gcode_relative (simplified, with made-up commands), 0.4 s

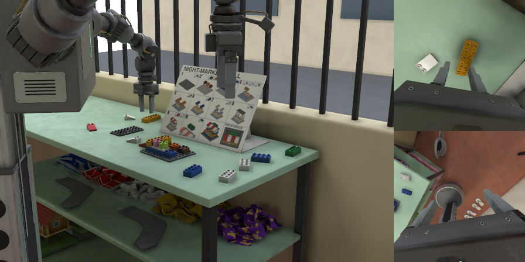R 459 -292 364, 0 0 -100, 0 -100 0, 110. L 275 821 52, 1 0 -100, 77 -63 0, 44. Base. Camera 301 -1313 560, 9 96 -27, 100 -9 0

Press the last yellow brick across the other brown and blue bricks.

T2 G91 G1 X16.5 Y0.5 Z-14.5 A0.0 B0.3 C-2.1 S43.8
